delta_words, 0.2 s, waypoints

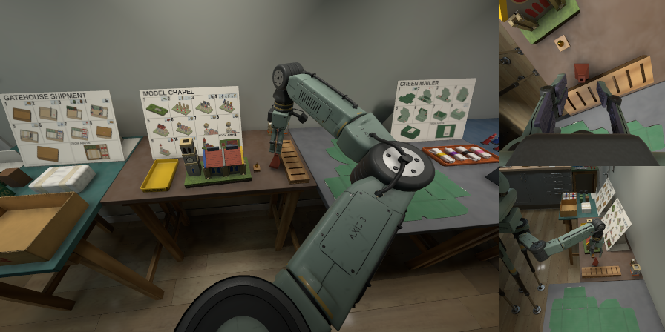R 112 384 541, -1 100 0, 36 0 93, 52. Base. Head -5 43. Camera 1346, 0 68 73, 100 0 0

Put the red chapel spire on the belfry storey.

R down 8 tipaway 0 B500500500 E500500
